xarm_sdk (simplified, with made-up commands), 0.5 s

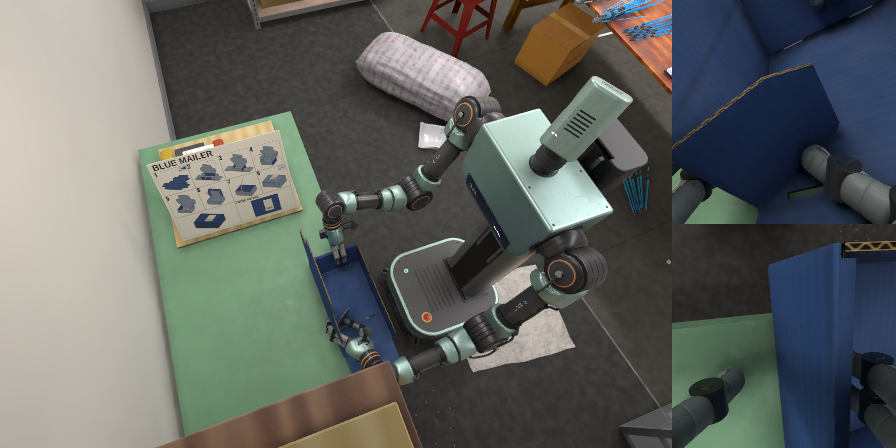R 516 -121 794, 1 32 -95, -1 95 32, 56, tips 0 -35 145, 12 39 147, -12 39 147. L 577 103 783, 23 -87 -44, -87 2 -49, 46, tips 0 20 141, 12 -48 146, -12 -37 146. Base. Camera 695 320 2038, -16 -40 -90, -94 33 2
right.set_servo_cartesian([515.9, -121.0, 793.6, 161.4, 0.7, -179.8])
right.set_gripper_position(380)
right.move_thumb(0.0, -34.9, 145.3)
right.move_index(11.5, 38.5, 146.7)
right.move_middle(-11.5, 38.5, 146.6)
left.set_servo_cartesian([576.6, 103.3, 783.1, -131.7, -48.8, -131.5])
left.set_gripper_position(308)
left.move_thumb(0.0, 20.1, 141.0)
left.move_index(11.5, -48.2, 145.9)
left.move_middle(-11.5, -37.2, 146.3)
base.move(0.0, 0.0, 0.0)

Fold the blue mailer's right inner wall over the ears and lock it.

right.set_servo_cartesian([539.9, -118.3, 787.7, 163.2, -1.8, -178.4])
right.set_gripper_position(324)
right.move_thumb(0.0, -25.9, 145.3)
right.move_index(11.5, 37.7, 146.7)
right.move_middle(-11.5, 37.5, 146.6)
left.set_servo_cartesian([574.0, 105.2, 767.9, -132.5, -47.8, -131.2])
left.set_gripper_position(408)
left.move_thumb(0.0, 37.8, 145.5)
left.move_index(11.5, -43.5, 146.2)
left.move_middle(-11.5, -36.5, 146.1)
base.move(0.0, 0.1, 0.0)
